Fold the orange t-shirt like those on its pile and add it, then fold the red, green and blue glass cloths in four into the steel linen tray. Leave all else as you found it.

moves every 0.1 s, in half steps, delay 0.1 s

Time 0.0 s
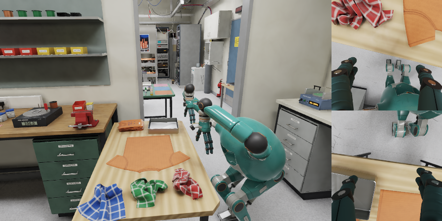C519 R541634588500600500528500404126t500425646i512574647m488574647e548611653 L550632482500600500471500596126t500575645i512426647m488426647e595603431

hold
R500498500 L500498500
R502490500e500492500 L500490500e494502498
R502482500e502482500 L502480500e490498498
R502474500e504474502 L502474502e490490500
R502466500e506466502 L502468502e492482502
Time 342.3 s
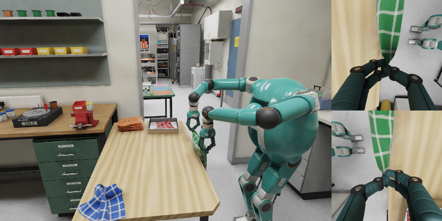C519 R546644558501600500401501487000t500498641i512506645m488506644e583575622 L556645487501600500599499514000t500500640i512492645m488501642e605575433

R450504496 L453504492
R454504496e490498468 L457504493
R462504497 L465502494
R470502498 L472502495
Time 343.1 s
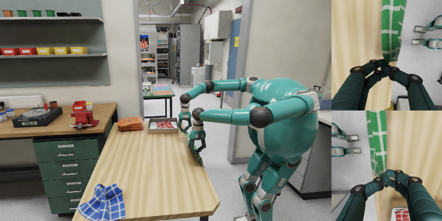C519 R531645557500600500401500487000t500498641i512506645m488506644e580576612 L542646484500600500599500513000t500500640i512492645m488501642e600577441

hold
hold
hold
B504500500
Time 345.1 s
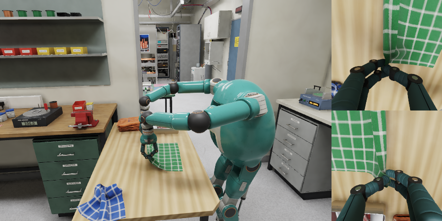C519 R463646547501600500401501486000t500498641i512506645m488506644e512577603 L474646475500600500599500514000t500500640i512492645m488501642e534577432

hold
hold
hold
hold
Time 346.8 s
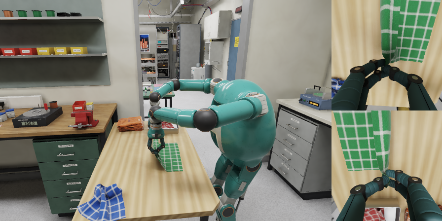C519 R478640549496600499400496492000t500498641i512506645m488506644e516573615 L484639476497600500600503508000t500500640i512492645m488501642e538572424

R538504503499502504500 L530502500499502504500
R538510503499502506500 L532508502499502506500
R538516503499500506500e508498517 L532514502501502506500
R538522503501500506500 L534522502501500506500
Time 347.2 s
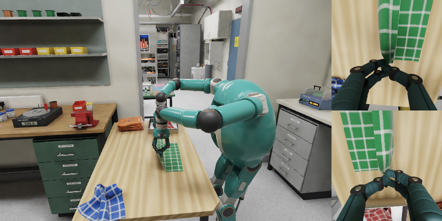C519 R487640549492600499400492495000t500498641i512506645m488506644e518573619 L491639476492600499600508505000t500500640i512492645m488501642e541571419

R534524500501500506500 L534524500499500506500
R532526502499500506500 L532526502499500506500
R532524504499500506500 L530524502499500506500
R530524502499500506500 L528524502501500506500
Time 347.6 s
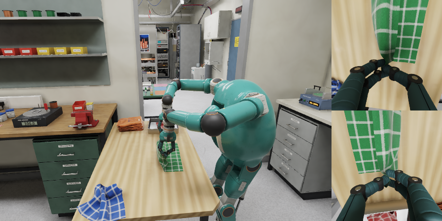C519 R495645550488599499401488495000t500498641i512506645m488506644e519574622 L498644476488599499599512505000t500500640i512492645m488501642e544573415

R528524500499500504500 L526524501501500504500
R528524502501500504500 L524522499499500504500
R526524501501500504500 L524522501499500504500
R526526501499500504500 L522524501499500504500
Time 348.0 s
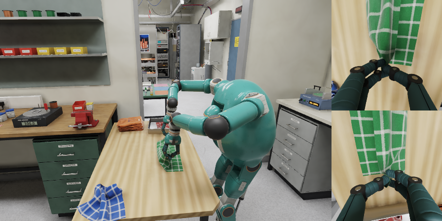C519 R501650550484599499401484495000t500498641i512506645m488506644e520577623 L503649477484599499599516505000t500500640i512492645m488501642e546576413

R524526501499500504500 L520526501499500504500
R522526503499500506500 L520526501499500504500
R518524502 L518524500499500504500
R512514502 L510514501
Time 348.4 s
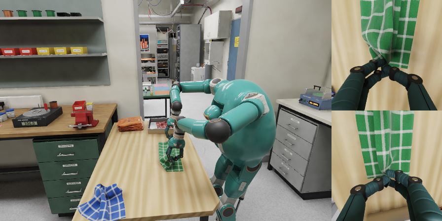C519 R506656550480598499402480495000t500498641i512506645m488506644e521581624 L508655477481598499598519505000t500500640i512492645m488501642e548579412

hold
L500500500
hold
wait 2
R502506500 L500504500
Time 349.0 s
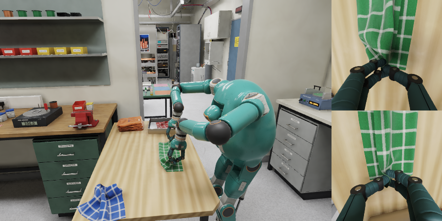C519 R508657550480598499402480495000t500498641i512506645m488506644e521582624 L509657477480598499598520505000t500500640i512492645m488501642e548580412

R504510499 L498510500
R508516499 L498516498
R510516499 L500516498
R512518500 L500518498
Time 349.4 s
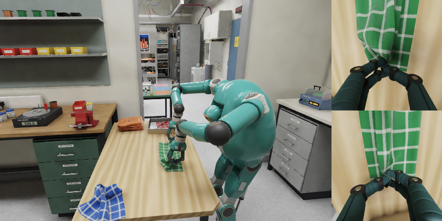C519 R509660550480598499402480495000t500498641i512506645m488506644e521584624 L509659477480598499598520505000t500500640i512492645m488501642e548581412

R510518499 L498518500500500502500
R508516499 L498516500
R508512499t500520487 L500512500t500482488i500522489
Rt500514492i500485492m500486493e497498496 L502506498t500488494i500517493m500507497
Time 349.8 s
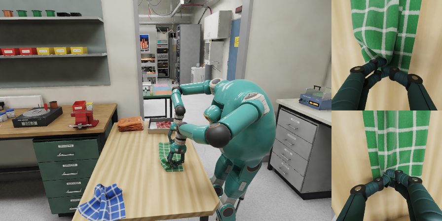C519 R511663550480598499402480495000t500498641i512506645m488506644e521586623 L509662477479598499598521505000t500500640i512492645m488501642e548584412

R502502500t500500501i500497498m500498499 L506500499t500503501i500504498m500495502
Rt500490504i500505501m500506502 L506498501t500513505i500495501m500486505
R502498500t500486504i500508501m500509502 L506496501t500514505m500486504
Rt500485504i500508501m500509501 L506498501t500518505i500491500m500486503
